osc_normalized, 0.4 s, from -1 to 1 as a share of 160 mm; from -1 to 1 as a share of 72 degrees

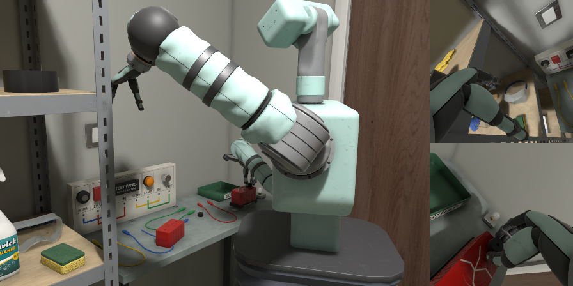R 210 -643 101, 1 0 -100, -43 -91 0, 27, tips 13 19 104, 17 59 105, 4 59 105. L 487 -22 480, 0 0 -100, -100 0 0, 81, tips 13 10 103, 18 -89 104, 3 -90 105. Base. Camera 37 862 564, 21 -96 -18, -98 -22 2

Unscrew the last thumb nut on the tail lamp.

[0.003, 0.000, -0.001, 0.000, 0.000, 0.000, 0.88, 0.006, 0.049, -0.017, 0.000, -0.018, -0.011, 0.000, 0.012, -0.002, 0.006, 0.000, -0.002, 0.000, 0.000, 0.000, -1.00, 0.000, 0.000, 0.000, 0.000, 0.000, 0.000, 0.000, 0.000, 0.000, 0.000, 0.000, 0.000]
